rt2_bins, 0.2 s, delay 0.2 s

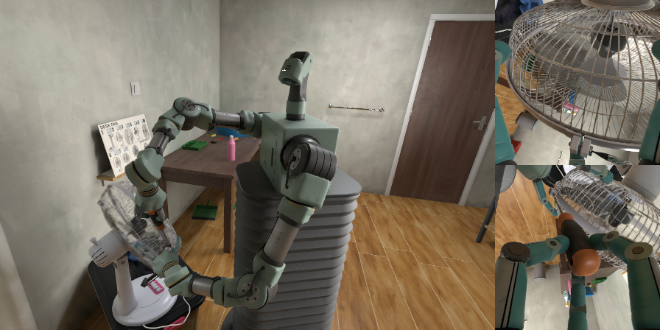R 497 1 963, 2 -50 -87, 66 -65 39, 26, tips 0 -19 145, 20 12 146, -18 11 146. L 512 -63 744, 42 -88 -22, 76 21 62, 142, tips 0 89 142, 72 -42 144, -79 -47 140. Base. Camera 326 806 1443, -17 -92 -35, -99 16 4

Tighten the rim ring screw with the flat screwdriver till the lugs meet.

0 128 128 128 128 128 127 236 128 128 128 128 128 128 128 128 128 128 128 128 128 128 128 0 128 128 128 128 128 128 128 128 128 128 128 128
